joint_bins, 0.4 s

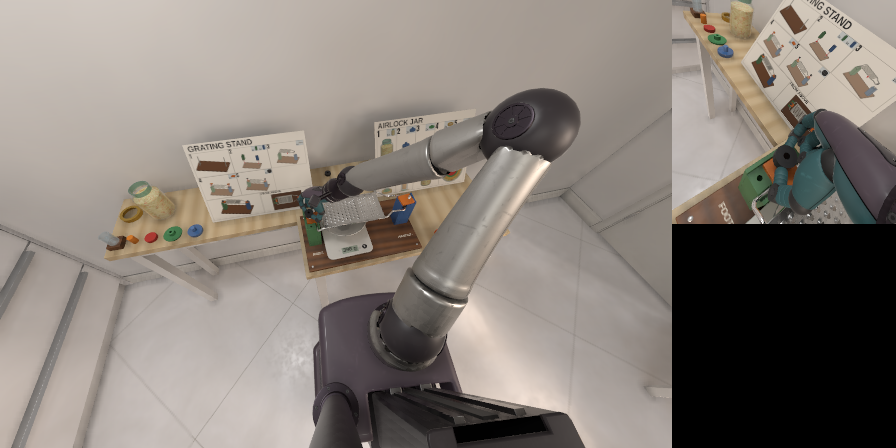R joints 35 39 55 120 1 10 -29, 447 192 152, -18 21 -96, 76 65 -1, 14, tips 17 27 106, 17 66 108, 6 45 62, -10 42 56, -22 42 51. Torso joints 696. Base. Camera 11 147 778, 53 -5 -84, -10 -99 0

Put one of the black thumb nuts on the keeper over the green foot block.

125 132 124 129 126 122 127 0 128 128 128 128 128 128 128 128 128 128 128 128 128 128 128 128 128 128 128
